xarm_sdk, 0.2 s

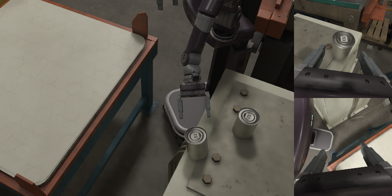R 278 -13 1217, 6 40 -91, 90 38 23, 94. L 393 613 1191, 23 86 -46, 92 -35 -19, 94. Camera 762 1215 2244, -17 -57 -81, -95 30 -1
right.set_servo_cartesian([278.0, -13.1, 1217.2, 166.1, -19.5, 117.6])
right.set_gripper_position(850)
left.set_servo_cartesian([392.7, 613.1, 1191.5, -157.7, -60.2, 49.6])
left.set_gripper_position(849)

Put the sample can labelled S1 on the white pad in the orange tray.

right.set_servo_cartesian([277.7, -13.1, 1217.3, 166.0, -19.5, 117.6])
left.set_servo_cartesian([393.2, 616.0, 1189.7, -157.7, -60.2, 49.6])
